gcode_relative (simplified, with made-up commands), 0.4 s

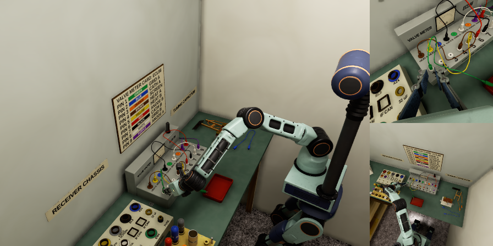R 552 444 129, 65 -21 -73, -29 -96 1, 23. Base. Camera -104 1265 1226, 47 -68 -56, -83 -56 0

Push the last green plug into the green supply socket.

G91 G1 X-28.8 Y-12.6 Z31.3 A-5.5 B13.8 C6.0 S22.9
